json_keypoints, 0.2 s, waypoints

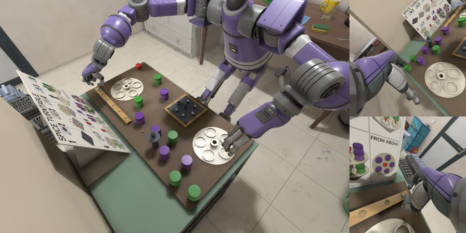R 686 -343 55, 0 0 -100, 64 -76 0, 9, tips 17 30 106, 18 64 108, 7 43 74, -10 41 66. L 525 363 202, 0 0 -100, -93 38 -1, 96, tips 15 12 123, 21 -106 124, 4 -106 125, -13 -107 122. Base. Camera 845 431 652, -41 -47 -79, -73 68 -3
{"right": {"points": [685.3, -344.0, 175.4, 676.4, -332.4, 55.4, 695.0, -354.4, 55.4], "thumb": [17.2, 29.8, 106.4], "index": [17.6, 64.0, 107.7], "middle": [6.6, 43.3, 74.2], "ring": [-9.7, 40.6, 66.2]}, "left": {"points": [524.5, 363.1, 322.1, 471.3, 384.5, 201.8, 578.8, 340.9, 202.4], "thumb": [15.1, 12.0, 123.1], "index": [21.1, -105.7, 124.2], "middle": [4.0, -106.2, 125.3], "ring": [-12.5, -106.9, 121.6]}, "base": [0.0, 0.0, 0.000]}

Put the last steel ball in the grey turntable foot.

{"right": {"points": [685.2, -343.8, 174.4, 676.4, -332.4, 54.4, 695.0, -354.4, 54.4], "thumb": [17.0, 29.7, 106.5], "index": [17.6, 63.7, 107.3], "middle": [6.6, 43.4, 74.4], "ring": [-9.7, 40.6, 66.3]}, "left": {"points": [524.4, 362.6, 321.9, 471.1, 384.1, 201.6, 578.8, 341.0, 202.2]}, "base": [0.4, -0.4, 0.000]}
